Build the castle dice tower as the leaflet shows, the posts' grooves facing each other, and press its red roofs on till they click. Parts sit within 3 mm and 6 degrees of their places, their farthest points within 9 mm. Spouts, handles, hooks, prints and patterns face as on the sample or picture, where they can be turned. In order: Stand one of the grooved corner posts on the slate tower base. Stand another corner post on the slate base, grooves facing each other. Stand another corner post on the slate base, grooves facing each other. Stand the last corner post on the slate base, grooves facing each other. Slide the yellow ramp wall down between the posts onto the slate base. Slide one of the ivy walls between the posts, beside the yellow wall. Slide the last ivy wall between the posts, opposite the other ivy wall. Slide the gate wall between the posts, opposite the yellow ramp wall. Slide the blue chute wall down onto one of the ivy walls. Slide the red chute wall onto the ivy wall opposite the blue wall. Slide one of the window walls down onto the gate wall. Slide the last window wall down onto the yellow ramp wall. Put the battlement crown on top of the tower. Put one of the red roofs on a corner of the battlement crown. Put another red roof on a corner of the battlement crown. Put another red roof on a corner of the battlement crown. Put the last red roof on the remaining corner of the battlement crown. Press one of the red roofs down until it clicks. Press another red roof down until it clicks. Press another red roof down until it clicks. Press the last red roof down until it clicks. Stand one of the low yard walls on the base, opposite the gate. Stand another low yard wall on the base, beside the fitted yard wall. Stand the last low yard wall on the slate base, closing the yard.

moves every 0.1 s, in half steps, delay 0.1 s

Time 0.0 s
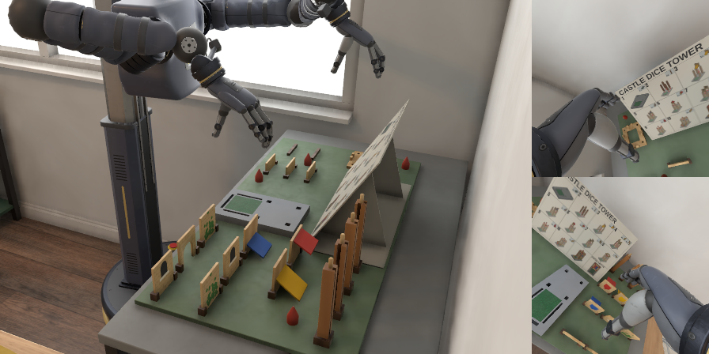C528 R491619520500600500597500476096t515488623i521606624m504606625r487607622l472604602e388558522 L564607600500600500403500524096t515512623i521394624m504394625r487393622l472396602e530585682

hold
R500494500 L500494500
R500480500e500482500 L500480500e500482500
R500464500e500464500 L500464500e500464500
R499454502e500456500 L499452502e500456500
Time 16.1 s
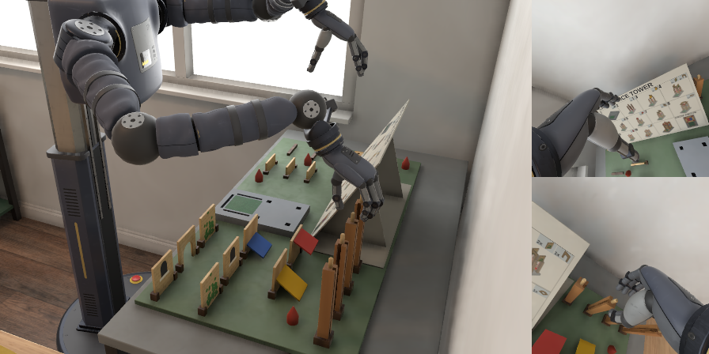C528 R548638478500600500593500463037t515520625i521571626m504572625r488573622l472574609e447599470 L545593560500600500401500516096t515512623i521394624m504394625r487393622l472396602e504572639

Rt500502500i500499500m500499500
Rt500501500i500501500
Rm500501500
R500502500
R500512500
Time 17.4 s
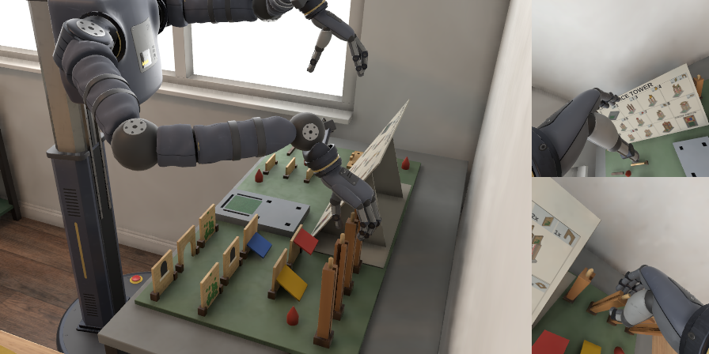C528 R548649477500600500593500463034t515523624i521571625m504571625r488572622l472574609e446603471 L545593560500600500401500516096t515512623i521394624m504394625r487393622l472396602e504572639

Rt500504500i500495500m500497500r500495500l500495500
Rt500505500m500496500l500494500
Rt500505500i500494500m500496500r500495500l500495500
Rt500504500i500494500m500496500r500495500l501495500
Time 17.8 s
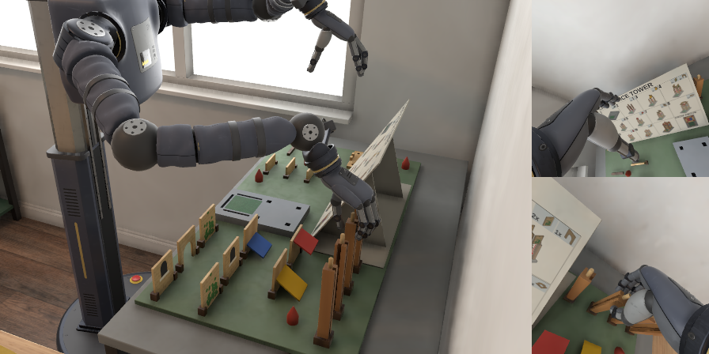C528 R548649478500600500593500463025t515527624i521566626m504568625r488567622l472569609e446603471 L545593560500600500401500516096t515512623i521394624m504394625r487393622l472396602e504572639

Rt500504500i500494500m500496500r500495500l501495500
Rt500504500i500494500m500496500r500495500l500495500
Rt500499500i500500499m500496501r500495500l500496500
Ri500500499m500496500r500495500l500496500
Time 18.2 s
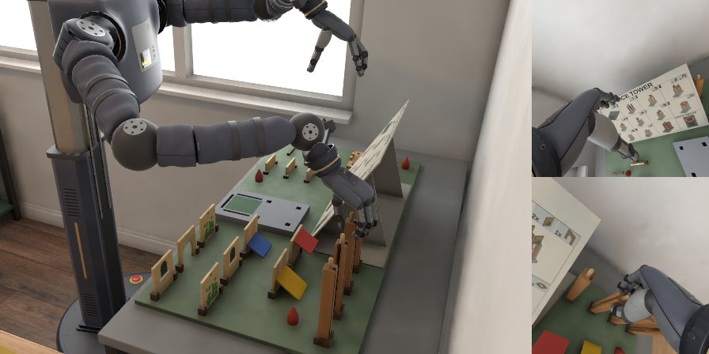C528 R548649478500600500593500463020t515528625i521562626m504563625r488561622l472563609e446603471 L545593560500600500401500516096t515512623i521394624m504394625r487393622l472396602e504572639

Rt500505499i500495499m500500499r500495500l500495500
Rt501514497i500492499m500500499
Rt502520495i499489498m500498499l500498500
Rt502520494i499488496m500496498
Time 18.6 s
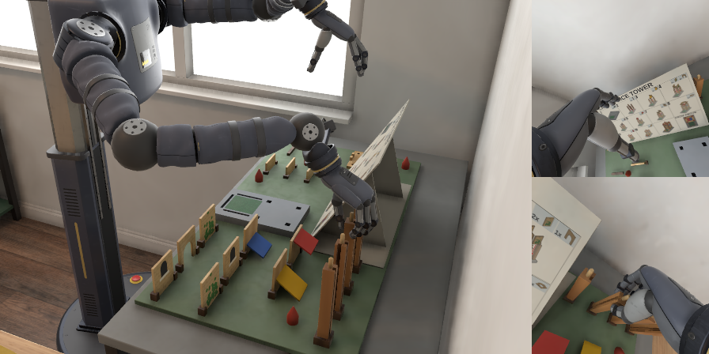C528 R548649478500600500593500463018t515530625i521562626m504564625r488556622l472558609e446603471 L545593560500600500401500516096t515512623i521394624m504394625r487393622l472396602e504572639

Ri499486495m500494498r500499500l500499500
R500500500
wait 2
R500484500
R499466502
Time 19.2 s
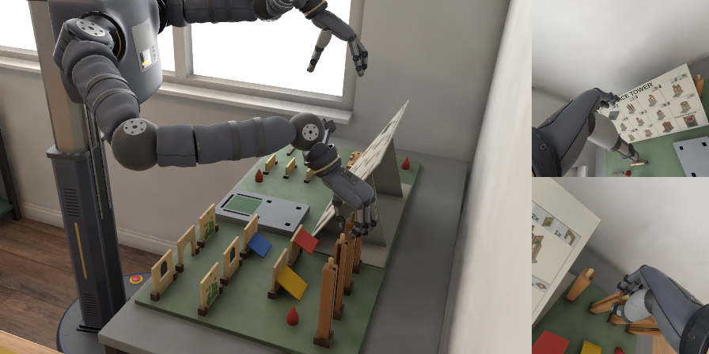C528 R548648477500600500593500463017t515530625i521561626m504563625r488555622l472557609e446602471 L545593560500600500401500516096t515512623i521394624m504394625r487393622l472396602e504572639

R492446510
R484436522
R469438542
R454448560
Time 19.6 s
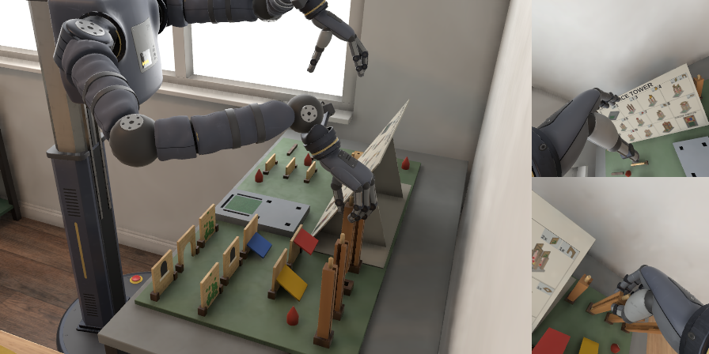C528 R546637481500600500593500463017t515530625i521561626m504563625r488555622l472557609e445598469 L545593560500600500401500516096t515512623i521394624m504394625r487393622l472396602e504572639

R446456572
R442460577
R440468581e490490492
R439478585e497492497
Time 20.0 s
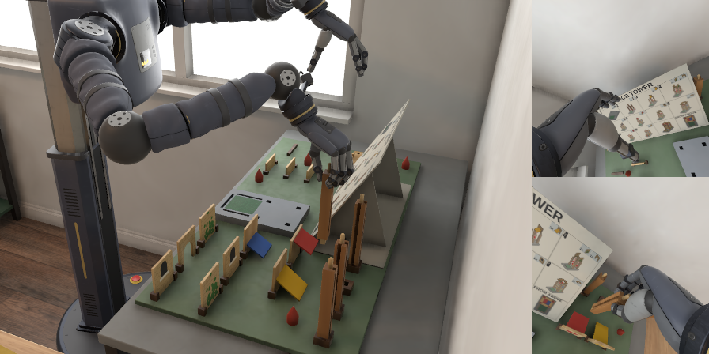C528 R533627497501600500593499463017t515530625i521561626m504563625r488555622l472557609e441596466 L545593560500600500401500516096t515512623i521394624m504394625r487393622l472396602e504572639

R437496584e500502500
R438512582e503508503
R440526581500500500500e508518509
R440536581
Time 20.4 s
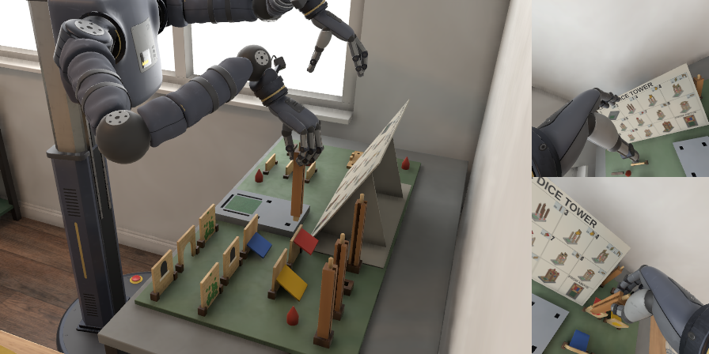C528 R518628517501600500593499463017t515530625i521561626m504563625r488555622l472557609e442598467 L545593560500600500401500516096t515512623i521394624m504394625r487393622l472396602e504572639

R440540581
R441538579
R446536572
R453532564
